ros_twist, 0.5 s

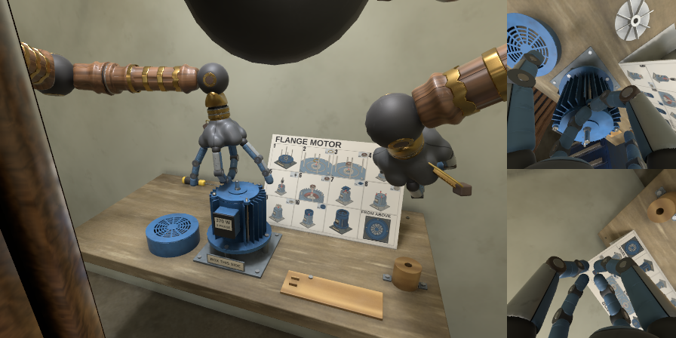R 579 -412 288, 78 -26 -57, 12 95 -27, 19, tips 0 -19 179, 19 0 178, 0 19 178, -20 0 178. L 582 57 192, -4 -14 -99, 99 12 -6, 3, tips 0 11 163, 115 0 177, 2 -12 163, -116 0 177. Base. Camera -138 -316 569, 85 35 -39, 37 -93 -2

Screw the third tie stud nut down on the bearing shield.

right_twist: {linear: {x: 0.000, y: 0.000, z: 0.000}, angular: {x: 0.00, y: 0.00, z: 0.00}}
right_gripper: {position: 0.019}
right_thumb: {thumb_x: 0.000, thumb_y: 0.000, thumb_z: 0.000}
right_index: {index_x: 0.000, index_y: 0.000, index_z: 0.000}
right_middle: {middle_x: 0.000, middle_y: 0.000, middle_z: 0.000}
right_ring: {ring_x: 0.000, ring_y: 0.000, ring_z: 0.000}
left_twist: {linear: {x: 0.000, y: 0.000, z: 0.000}, angular: {x: 0.00, y: 0.00, z: 0.00}}
left_gripper: {position: 0.000}
left_thumb: {thumb_x: 0.000, thumb_y: 0.000, thumb_z: 0.000}
left_index: {index_x: 0.000, index_y: 0.000, index_z: 0.000}
left_middle: {middle_x: 0.000, middle_y: 0.000, middle_z: 0.000}
left_ring: {ring_x: 0.000, ring_y: 0.000, ring_z: 0.000}
cmd_vel: {linear: {x: 0.000, y: 0.000}, angular: {z: 0.000}}
